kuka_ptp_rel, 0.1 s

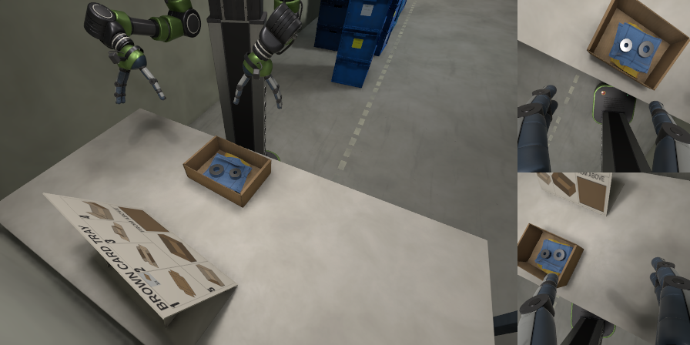R joints 24 -17 128 55 -104 69, 413 -226 268, 46 13 -88, 10 -99 -10, 126, tips 0 -75 146, 12 74 147, -12 74 147. L joints 2 -18 131 41 -102 98, 360 159 248, 14 0 -99, 0 -100 0, 126, tips 0 75 145, 12 -74 147, -12 -74 146. Torso joints 798. Base. Camera 1053 271 693, -65 -11 -76, -15 99 -2

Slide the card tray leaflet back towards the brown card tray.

R: PTP_REL {A1 -0.08, A2 0.14, A3 -0.16, A4 -0.03, A5 0.04, A6 0.06}
L: PTP_REL {A1 -0.01, A2 0.16, A3 -0.17, A4 0.00, A5 -0.02, A6 0.03}
SET_base({forward -16.8, left 0.0, turn_left 0.06})
